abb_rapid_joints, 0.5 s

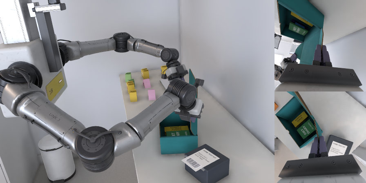R joints 62 35 -54 85 -103 72 -20, 647 -163 199, 29 50 -82, 86 -51 -1, 3. L joints 89 37 -98 81 105 -48 -26, 657 152 198, 26 -51 -82, 88 47 -1, 3. Torso joints 345. Base. Camera 494 -984 657, -5 92 -38, 100 1 -10
T_ROB_R: MoveAbsJ [61.8,34.7,-53.9,84.7,-103.1,72.4,-20.1], vmax, fine, tool0;
T_ROB_R: g_MoveTo 2.6;
T_ROB_L: MoveAbsJ [88.6,37.5,-98.2,80.6,105.4,-48.4,-25.6], vmax, fine, tool0;
T_ROB_L: g_MoveTo 2.7;
Set_torso [345.1];
Set_base [0.0,0.0,0.0];

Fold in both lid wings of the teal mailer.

T_ROB_R: MoveAbsJ [60.2,35.5,-55.7,95.5,-119.6,72.2,11.5], vmax, fine, tool0;
T_ROB_R: g_MoveTo 3.7;
T_ROB_L: MoveAbsJ [94.3,37.9,-106.4,92.2,83.3,-42.1,17.4], vmax, fine, tool0;
T_ROB_L: g_MoveTo 3.7;
Set_base [0.0,0.1,0.0];
